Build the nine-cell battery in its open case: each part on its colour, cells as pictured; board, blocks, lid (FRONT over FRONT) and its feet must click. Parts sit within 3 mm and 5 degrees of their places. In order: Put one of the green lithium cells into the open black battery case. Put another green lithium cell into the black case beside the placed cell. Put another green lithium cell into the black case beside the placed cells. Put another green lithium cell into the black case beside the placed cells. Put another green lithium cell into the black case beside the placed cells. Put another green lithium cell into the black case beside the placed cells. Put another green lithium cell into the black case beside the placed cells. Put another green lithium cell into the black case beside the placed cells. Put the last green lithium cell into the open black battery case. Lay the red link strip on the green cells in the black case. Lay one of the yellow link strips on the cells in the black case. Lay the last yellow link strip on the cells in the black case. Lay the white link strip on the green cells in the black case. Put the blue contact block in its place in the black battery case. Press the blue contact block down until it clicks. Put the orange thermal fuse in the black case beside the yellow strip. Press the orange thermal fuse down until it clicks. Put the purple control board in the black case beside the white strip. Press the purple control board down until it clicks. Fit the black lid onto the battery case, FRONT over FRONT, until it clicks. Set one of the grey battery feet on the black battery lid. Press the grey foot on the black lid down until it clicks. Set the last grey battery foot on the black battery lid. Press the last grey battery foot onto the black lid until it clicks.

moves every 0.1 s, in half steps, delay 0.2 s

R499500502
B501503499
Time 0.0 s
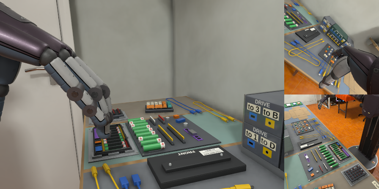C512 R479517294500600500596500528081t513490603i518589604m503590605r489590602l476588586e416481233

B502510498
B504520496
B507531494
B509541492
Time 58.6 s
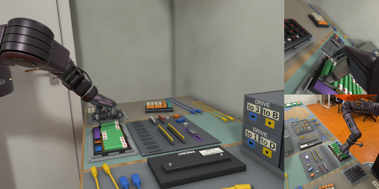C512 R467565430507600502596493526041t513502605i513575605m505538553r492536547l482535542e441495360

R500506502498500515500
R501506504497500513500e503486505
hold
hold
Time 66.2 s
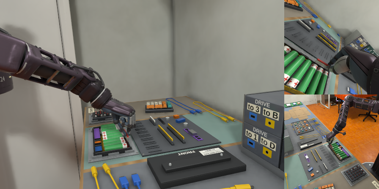C512 R486560392510599503598490517000t512532605i514544606m505537556r492534550l482534545e424492334

hold
hold
hold
hold
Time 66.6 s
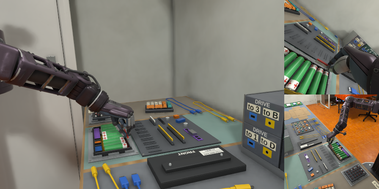C512 R486560392515599507598484515000t512532605i514544606m505537556r492534550l482534545e423494333

R498500500
R500502500
Rt502508498
hold
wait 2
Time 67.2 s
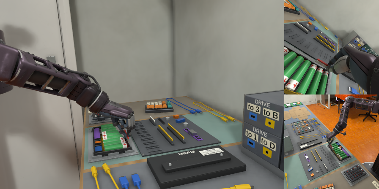C512 R486560391515599507598484515000t513532605i514544606m505537556r492534550l482534545e423494333

R497500505500500502500
R498502507
R497510503507502504500
R496516499511502503500
R495518497511500503500
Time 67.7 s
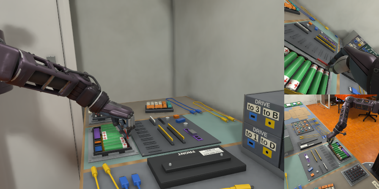C512 R486561392515599508598484515000t513532605i514544606m505537556r492534550l482534545e423494333

R498514499
hold
R500502498
R498500500493500498500
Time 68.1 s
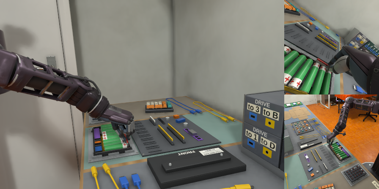C512 R486564391513598513598486513000t513532605i514544606m505537556r492534550l482534545e422496332

R499502502487500497500
R500502506489500497500
R501502506
hold
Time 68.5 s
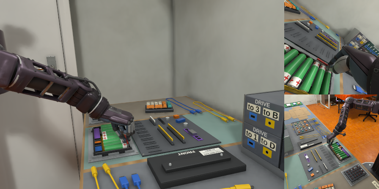C512 R486564391514599510598485514000t513532605i514544606m505537556r492534550l482534545e422496333

R500502502
hold
hold
Rt501506498i501495499
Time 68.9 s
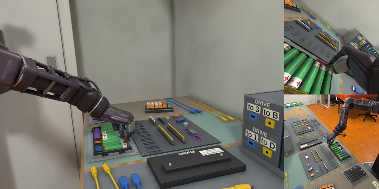C512 R486564392514599508598485514000t513532605i514544606m505537556r492534550l482534545e423496333

R500504502t500502499i500498499
R500502502t500499500i500501500
R500498502t500497500i499503500
R503482503t500495500i499506500
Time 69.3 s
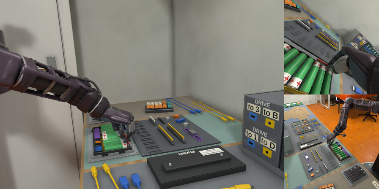C512 R486564392514599508598485514000t513532605i514544606m505537556r492534550l482534545e423496333

R512468507498500500500t500491500i499512499m500500503r500500502l500500501
R538466519497500503500m500500505r500499504l500499503
R566476535496500507500t500498500i499506499e549468556
R588490546494500510500t500502500m500499503r500500503l500499503e566474581
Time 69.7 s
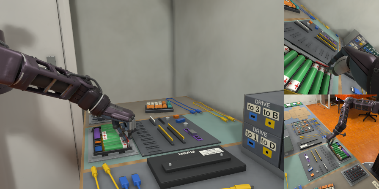C512 R487562392514599508598485514003t513527605i513547607m505537556r492534550l482534545e424495334

R598496552494500510500m500500502r500500502e567478595
R599500551494500510500i500499500
R599500551494500510500i500499500l501500501
R595500550494500510500
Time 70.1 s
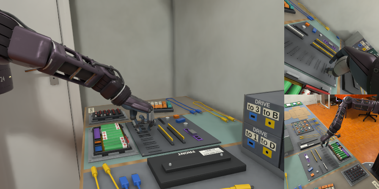C512 R502559399508600504599491515007t513525605i513554606m506536561r492534554l482533549e434490347

R586502547494500510500
R562512534
R538520521
R517518510
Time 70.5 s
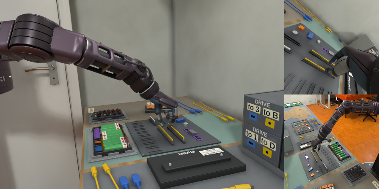C512 R520560408501600501599499515006t513526605i513553606m506537562r492533555l482533550e444493368

hold
hold
R498500500
hold
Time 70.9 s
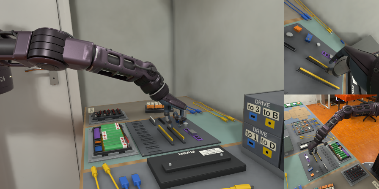C512 R525563411500600500599500515006t513526605i513553606m506537562r492533555l483533550e446498376

hold
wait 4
R499496502
hold
hold
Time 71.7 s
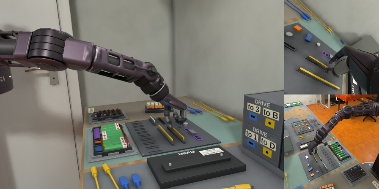C512 R525563411500600500599500515006t513526605i513553606m506537562r492533555l483533550e446498376

R496498501
hold
R498500500t500506500i501494500
R499514502
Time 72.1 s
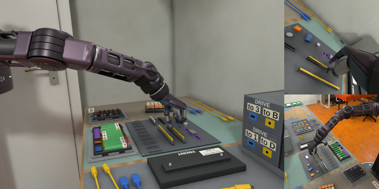C512 R525563411500600500599500515006t513526605i513553606m506537562r492533555l483533550e446498376

R499526502t500506500i501494500
R498524500t500506500i501494500
R498512500498502500500t500506499i501494499
Rt501505498i501494498
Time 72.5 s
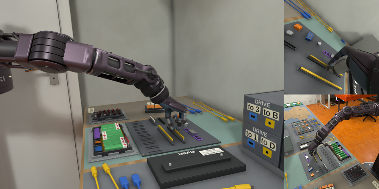C512 R525566411500600500599500515000t513532605i514547606m506537562r492533555l483533550e446500377

Rt501507497i501493497m500500497r500500498l500500498
Ri501494497
Rr500500497
Rt501506498m500500497l500500498
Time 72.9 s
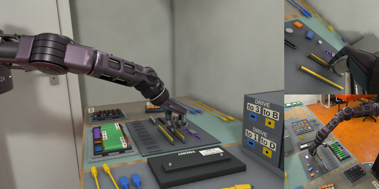C512 R525567411500600499599500514000t513533605i514545606m506537561r492533554l482533549e446500377

hold
Rm500500497r500501498l500501498
R496494501
R494478501
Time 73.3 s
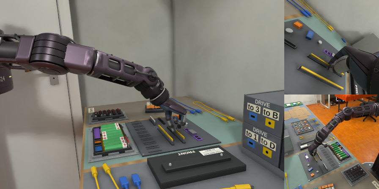C512 R525567411500600499599500514000t513534604i514546605m506537557r492533552l482533547e446500377

R486460503e497464480
R459454508501500498500r499501499l500501499
R423462515
R395476518501500496500
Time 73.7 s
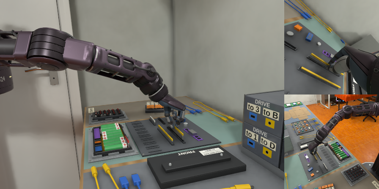C512 R524562411500600499599500514000t513533604i514546605m506537556r492534551l482534546e446498376

R381486519501500496500
R378494522500498494500e478474444
R378496522500498494500e480482453
R384496521500498494500e482490461
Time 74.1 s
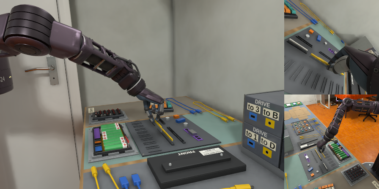C512 R505558414504600500599496514000t513533604i514546605m506537556r491535550l482535545e442488364

R391498519501500496500e486498470
R415506515501500498500
R441512513
R469512508
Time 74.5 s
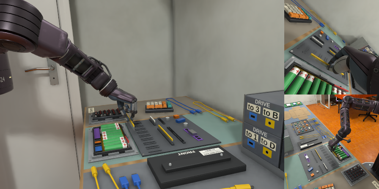C512 R484558418508600501599492515000t513533604i514546605m506537556r491535550l482535545e439486356

hold
hold
R499500502
hold
hold
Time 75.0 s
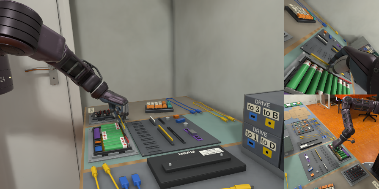C512 R479559419508600501599492515000t513533604i514546605m506537556r491535550l482535545e439487355

hold
R498504500498502499500
R496510501
R494518501502502500500
R494520500505500503500
R496518499
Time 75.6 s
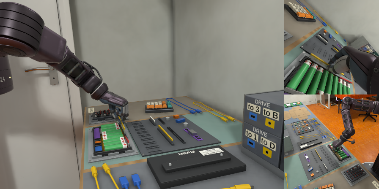C512 R479561419508600500599492514000t513533604i514546605m506537556r491535550l482535545e439488356

R498512499502500501500
R498508500
R500504498
R500502498497500497500
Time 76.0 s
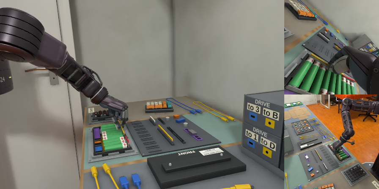C512 R478564418507600503599493514000t513533604i514546605m506537556r491535550l482535545e439490355

R500502500493500498500
R501502504
R503502503t500505499i500495499
Rt500504499i500496499
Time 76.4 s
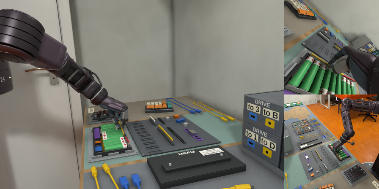C512 R478565418508600501599492514000t513534604i514546605m506537556r491535550l482535545e439491355

R500502502m500500501r500500501l501499501
hold
hold
Rt501505498i501495498
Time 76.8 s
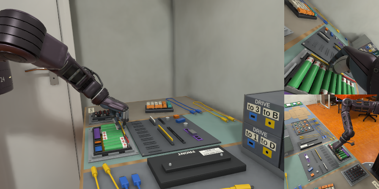C512 R479565418508600500599492514000t513533605i514546606m506537556r491535550l482534545e439491356

R498502500t500503499i500498499
Rt500500501i500501500
Rt500498500i500502500
Rt500495500i500504500
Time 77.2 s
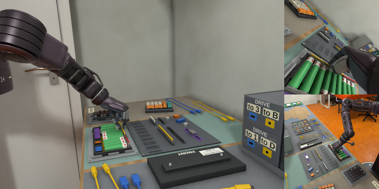C512 R479565418508600500599492514000t513533604i514546605m506537557r491535551l482534546e439491356

R500490498t500492500i499506500m500500501r500500501l500500501
R500472494t499491500m500499503r500499502e493480489
R503462472i499503500m500500504r500499503l500499503e483468471
R508468440499500502500t500498500m500499503r500499503e471470452
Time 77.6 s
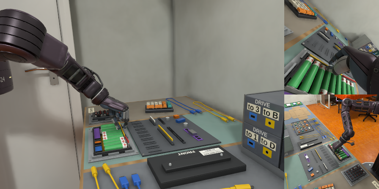C512 R479564418508600500599492514003t513529605i513551606m506537557r491535551l482534546e439491356

R513482412500500506500t500501500m500500502e454490425
R519492396500500508500m500500502r500500502l500500501e446506417
R520498392500500508500l500500501e444510423
R519496394500500508500e444512432
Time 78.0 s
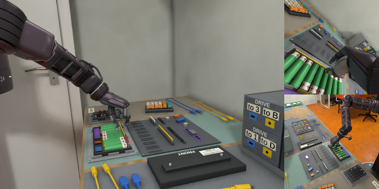C512 R481559406505600500599495514007t513525605i513553606m506536561r492534554l482533549e435486348

R514502414500500506500e454516448
R511510435
R507512461
hold
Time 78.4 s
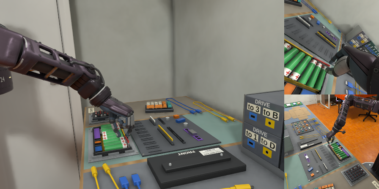C512 R484559388501600500599499514006t513526605i513553606m506536562r492534555l482533550e424489335

hold
hold
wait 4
R500506500500490500500
R500512498500478502500
